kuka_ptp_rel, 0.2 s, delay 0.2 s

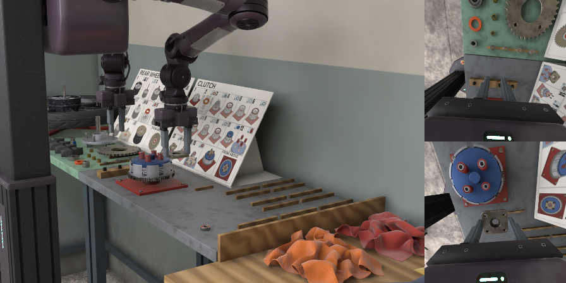R joints 78 10 -114 103 -67 -18 95, 316 6 118, 0 0 -100, 100 -4 0, 56. L joints 82 83 -120 124 -57 -21 35, 286 335 132, 0 0 -100, 100 0 0, 24. Torso joints 880. Base. Camera -521 -1466 508, 53 82 -21, 84 -54 0

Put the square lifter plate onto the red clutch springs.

R: PTP_REL {A1 -1.50, A2 -6.64, A3 0.95, A4 -5.13, A5 -1.48, A6 0.63, A7 1.09}
R: GRIP(45.8)
L: PTP_REL {A1 0.00, A2 -0.10, A3 0.01, A4 0.04, A5 -0.06, A6 -0.05, A7 0.15}
